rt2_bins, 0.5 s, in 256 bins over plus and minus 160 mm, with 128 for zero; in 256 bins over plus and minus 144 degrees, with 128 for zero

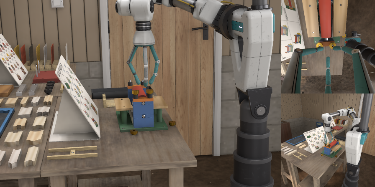R 384 -163 196, 0 0 -100, -84 55 0, 39, tips 0 -25 199, 23 13 200, -23 13 199. Base. Camera 634 1594 588, -13 -96 -24, -99 14 -2

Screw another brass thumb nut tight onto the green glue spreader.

0 143 139 129 128 128 161 198 128 128 128 128 128 128 128 128 128 128 128 128
